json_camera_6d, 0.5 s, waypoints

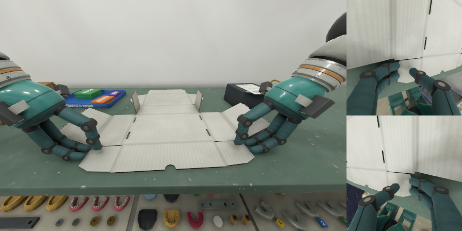R 166 60 261, -46 78 42, 89 37 28, 20, tips 0 -19 145, 12 18 146, -12 18 146. L -184 69 247, 45 75 48, 89 -42 -19, 20, tips 0 19 145, 12 -17 146, -12 -17 146. Base. Head 0 30. Camera 1064, 0 -87 -50
{"right": {"position": [0.166, 0.060, 0.261], "rotation": [-0.060, -0.502, 0.863, 0.886, 0.371, 0.277], "gripper": 0.020, "thumb": [0.000, -0.019, 0.145], "index": [0.012, 0.018, 0.146], "middle": [-0.012, 0.018, 0.146]}, "left": {"position": [-0.184, 0.069, 0.247], "rotation": [-0.057, -0.508, 0.859, 0.889, -0.417, -0.187], "gripper": 0.020, "thumb": [0.000, 0.019, 0.145], "index": [0.012, -0.017, 0.146], "middle": [-0.012, -0.017, 0.146]}, "base": [0.000, 0.000, 0.000], "head": [0.003, 0.523]}

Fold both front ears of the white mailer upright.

{"right": {"position": [0.161, 0.054, 0.258], "rotation": [-0.062, -0.500, 0.864, 0.883, 0.376, 0.281], "gripper": 0.020, "thumb": [0.000, -0.019, 0.145], "index": [0.012, 0.019, 0.147], "middle": [-0.012, 0.018, 0.147]}, "left": {"position": [-0.179, 0.063, 0.244], "rotation": [-0.055, -0.506, 0.861, 0.885, -0.425, -0.193], "gripper": 0.022, "thumb": [0.000, 0.020, 0.146], "index": [0.012, -0.020, 0.148], "middle": [-0.012, -0.020, 0.148]}, "base": [0.000, 0.000, 0.000], "head": [0.004, 0.523]}
